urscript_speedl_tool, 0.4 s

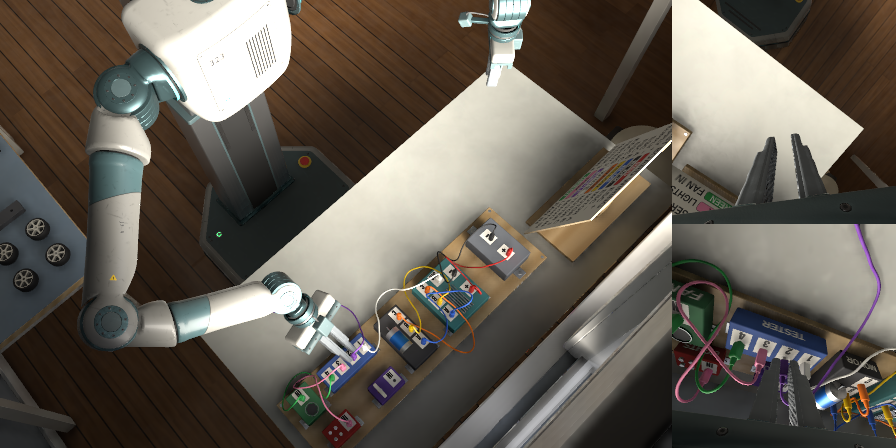R -84 1515 317, 49 81 -32, 54 0 84, 12. L 274 1377 952, 0 100 0, 4 0 100, 21. Base. Camera 1589, -7 92 39, 100 7 0

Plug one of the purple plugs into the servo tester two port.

speedl(in_tool([0.014, 0.001, 0.019, -0.01, 0.00, 0.01]), a=5) # right
rq_move(255) # right
speedl(in_tool([0.000, 0.000, 0.000, 0.00, 0.00, 0.00]), a=5) # left
rq_move(213) # left
set_base([0.000, 0.000, 0.000])
